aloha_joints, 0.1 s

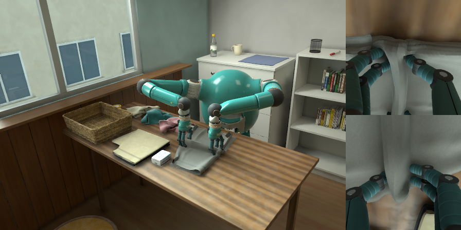R joints 125 87 -88 127 99 -80 91, 438 -234 780, 1 0 -100, 91 -42 1, 31, tips 0 -30 146, 12 18 146, -12 18 146. L joints 134 32 -89 82 -76 81 53, 513 -67 781, 0 0 -100, 91 -41 0, 29, tips 0 12 146, 12 -41 147, -12 -26 147. Torso joints 284. Base. Camera 1790 13 1557, -89 -20 -40, -20 98 -6
[2.340, 0.551, -1.554, 1.431, -1.329, 1.414, 0.927, 0.23, 0.000, 0.012, 0.146, 0.012, -0.041, 0.147, -0.012, -0.026, 0.147, 2.182, 1.524, -1.533, 2.213, 1.721, -1.391, 1.583, 0.25, 0.000, -0.030, 0.146, 0.012, 0.018, 0.146, -0.012, 0.018, 0.146, 0.284, 0.000, 0.000, 0.000]

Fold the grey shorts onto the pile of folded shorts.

[2.335, 0.550, -1.559, 1.433, -1.336, 1.407, 0.928, 0.19, 0.000, 0.007, 0.146, 0.012, -0.042, 0.147, -0.012, -0.024, 0.146, 2.176, 1.524, -1.537, 2.213, 1.712, -1.386, 1.584, 0.10, 0.000, -0.025, 0.146, 0.012, 0.014, 0.146, -0.012, 0.014, 0.146, 0.284, 0.000, 0.000, 0.000]
